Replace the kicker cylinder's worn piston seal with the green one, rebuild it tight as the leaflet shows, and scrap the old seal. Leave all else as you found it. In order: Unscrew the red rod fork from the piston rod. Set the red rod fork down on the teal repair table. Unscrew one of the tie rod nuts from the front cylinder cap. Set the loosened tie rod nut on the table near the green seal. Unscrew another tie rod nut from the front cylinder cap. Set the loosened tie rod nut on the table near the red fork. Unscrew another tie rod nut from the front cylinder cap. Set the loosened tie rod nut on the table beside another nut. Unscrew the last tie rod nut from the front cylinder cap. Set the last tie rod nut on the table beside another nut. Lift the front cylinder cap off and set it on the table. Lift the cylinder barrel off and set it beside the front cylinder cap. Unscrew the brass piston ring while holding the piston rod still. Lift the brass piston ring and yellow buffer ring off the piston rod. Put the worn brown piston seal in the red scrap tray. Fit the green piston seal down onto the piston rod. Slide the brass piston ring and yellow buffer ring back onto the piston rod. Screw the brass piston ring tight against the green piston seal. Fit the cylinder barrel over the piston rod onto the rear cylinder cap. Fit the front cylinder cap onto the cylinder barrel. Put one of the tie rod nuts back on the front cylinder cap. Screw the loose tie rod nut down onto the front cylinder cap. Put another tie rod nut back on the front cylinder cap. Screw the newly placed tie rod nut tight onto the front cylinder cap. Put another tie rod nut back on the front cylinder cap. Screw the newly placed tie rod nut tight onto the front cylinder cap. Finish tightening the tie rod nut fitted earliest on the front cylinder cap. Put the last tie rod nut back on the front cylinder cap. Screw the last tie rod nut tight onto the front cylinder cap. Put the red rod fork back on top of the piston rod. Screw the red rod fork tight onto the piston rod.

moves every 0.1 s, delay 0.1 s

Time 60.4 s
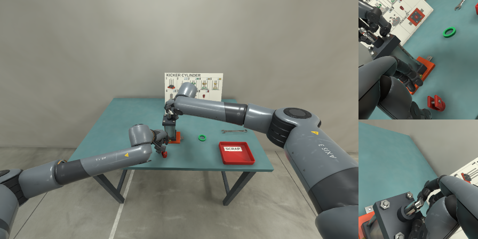C542 R491617390499600500447500585012t518526608i526566609m506544575r487540567e572560310 L479635350500600500464500407044t516484623i526423624m506423625r485423621e394584278 E500542

R519500515 L501500500
R522501513
R522502508t493503499
R522502504t490503498 L504501503
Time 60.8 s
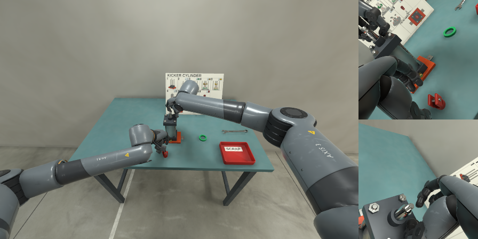C541 R495616393498600500446499584014t527524609i526566609m506544575r487540567e575560311 L480635351501600500464500407044t516484623i526423624m506423625r485423621e395584279 E500542

R520502504t488504498 L505501502
Rt493503498
R498500499t499500500 L499500500
R493498498t501499501 L495499499
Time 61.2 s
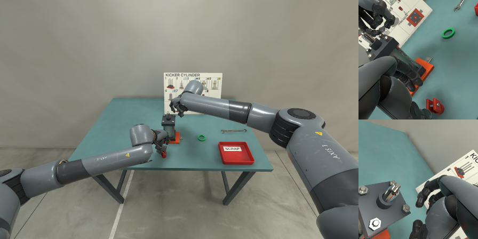C542 R499617393499600500447499585011t515528607i526566609m506544575r487540567e575560308 L479635350500600500464500407044t516484623i526423624m506423625r485423621e393584278 E500542

R494499498t502499501 L496499499
R499500500 L499500499
R501500500
R497498495 L501500500
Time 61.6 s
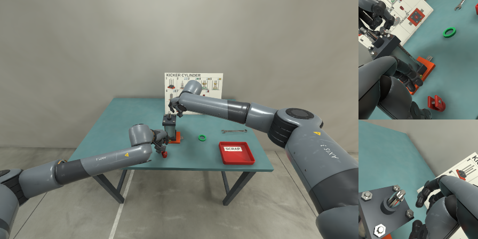C542 R498617393499600500447499585012t517527608i526566609m506544575r487540567e575560309 L479635350500600500464500407044t516484623i526423624m506423625r485423621e394584278 E500542

R492495491 L500500500
R494489492e503491500 L500500500
R498485497
R501489500 L502500500
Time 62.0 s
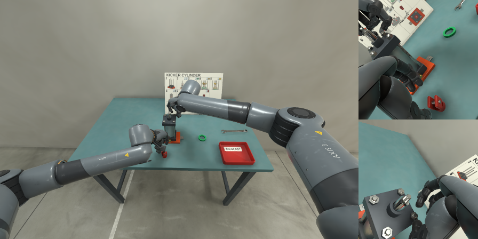C542 R496613391499600501447499585012t517527608i526566609m506544575r487540567e576557309 L479635350500600500464500407044t516484623i526423624m506423625r485423621e394584278 E500542

hold
L500500500
hold
hold
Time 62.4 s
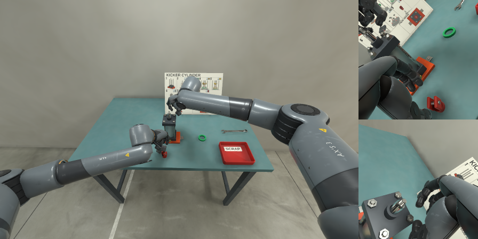C542 R496612391499600500447499585012t517527608i526566609m506544575r487540567e576556309 L479635350500600500464500407044t516484623i526423624m506423625r485423621e394584278 E500542

hold
R501500499
hold
hold
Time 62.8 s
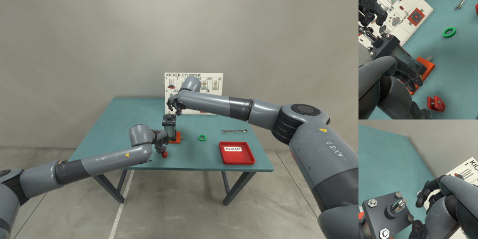C542 R496612390499600500447499585012t517527608i526566609m506544575r487540567e576557309 L479635350500600500464500407044t516484623i526423624m506423625r485423621e394584278 E500542

hold
R498505498
R495511497
R494513496500500499500
R495511497
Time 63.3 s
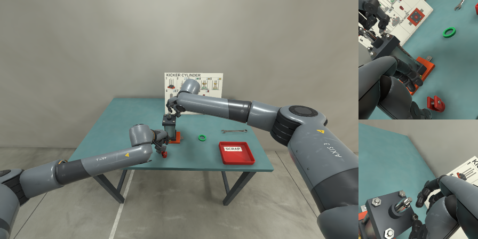C542 R494615389500600500447500585012t517527608i526566609m506544575r487540567e575558309 L479635350500600500464500407044t516484623i526423624m506423625r485423621e394584278 E500542

R497509498
R499506499
R500503500
hold
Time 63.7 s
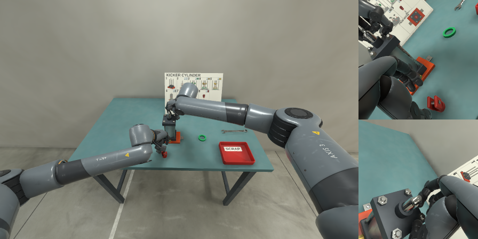C542 R493618389500600500447500585012t517527607i526566609m506544575r487540567e575560309 L479635351500600500464500407044t516484623i526423624m506423625r485423621e394584278 E500542

hold
R496499502
R493496505i500501500
R500496511
R509498514
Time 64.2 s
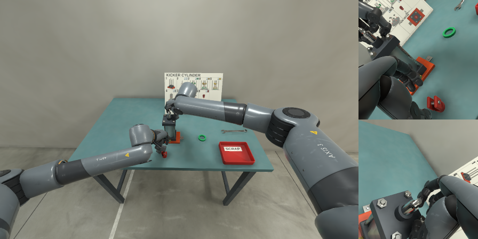C542 R492617390500600500447500585013t517525608i526566609m506544575r487540567e572559310 L479635350500600500464500407044t516484623i526423624m506423625r485423621e394584278 E500542

R515499514
R516500510t498503498
R514503499t499503498
R510502486t500501499
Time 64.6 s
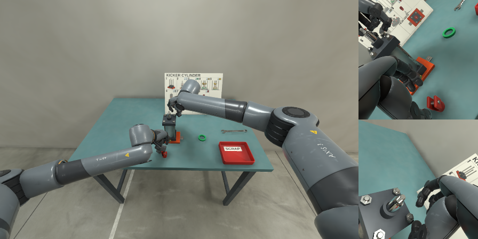C542 R498617394500600500447500585012t517526608i526567609m506544575r487540567e575559309 L479635350500600500464500407044t516484623i526423624m506423625r485423621e394584278 E500542

R501499481
R491498482
R486501488i500499500
R484502493e493499502
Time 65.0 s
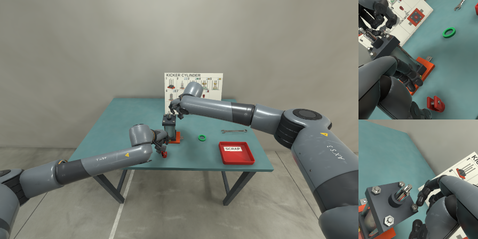C542 R497616388500600501447499585013t517527607i526569609m506544575r487540567e578560308 L479635350500600500464500407044t516484623i526423624m506423625r485423621e394584278 E500542

R486501503t500499501i500497500e487497504
R490497514i500499500
R500498518
R509499517i500501500
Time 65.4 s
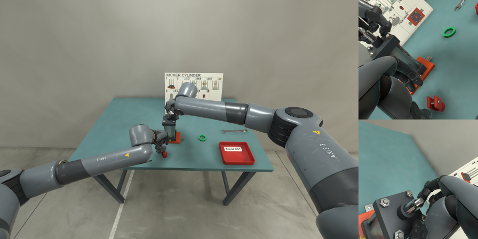C542 R492616390500600500447500585013t518525608i526565609m506544575r487540567e572559310 L479635350500600500464500407044t516484623i526423624m506423625r485423621e394584278 E500542

R515500515t498502499
R517501512t497504497
R515503499
R510502485t500501499
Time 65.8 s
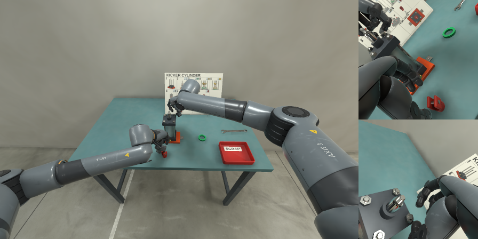C542 R498616394500600500447500585012t517526607i526566609m506544575r487540567e575559309 L479635350500600500464500407044t516484623i526423624m506423625r485423621e394584277 E500542

R501500480
R491499482t500500501
R486500488
R483502493i500496499
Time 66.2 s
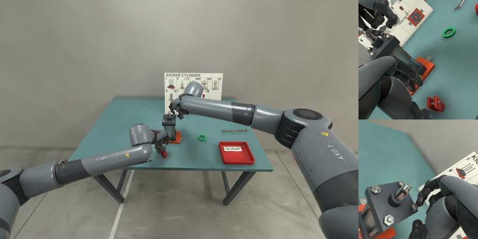C542 R497616388500600501447499585013t517527607i526569610m506544575r487540567e578560308 L479635350500600500464500407044t516484623i526423624m506423625r485423621e394584278 E500542

R486500503
R490498513
R500498518e486497504
R509499517e494497502
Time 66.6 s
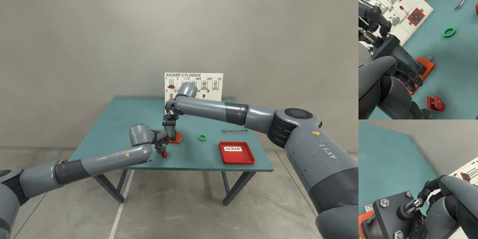C542 R492616390500600500447500585012t517526608i526566609m506544575r487540567e572559310 L479635351500600500464500407044t516484623i526423624m506423625r485423621e394584278 E500542

R517500514i500501500e503496500
R519501511t497505498e508498498
R515503499t499504498
R510501487t500501499
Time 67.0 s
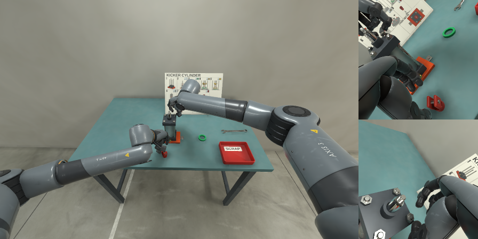C542 R498617394500600500447500585012t517526608i526566609m506544575r487540567e575559309 L479635350500600500464500407044t516484623i526423624m506423625r485423621e394584278 E500542

R501500481
R491499482
R486500487
R483502492i500496499
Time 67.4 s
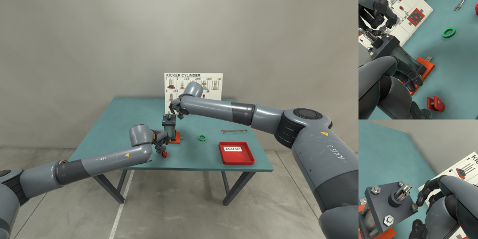C542 R497616388500600501447499585013t517527607i526569610m506544575r487540567e578559308 L479635350500600500464500407044t516484623i526423624m506423625r485423621e394584278 E500542

R485501503
R489498514
R500498518
R510499517i500501500
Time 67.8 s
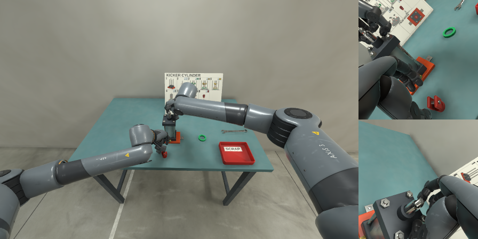C542 R492617390500600500447500585012t517526607i526566609m506544575r487540567e572560310 L479635350500600500464500407044t516484623i526423624m506423625r485423621e394584278 E500542

R517500514
R520501513t495503499
R518502509t495504498
R507503498t497502499
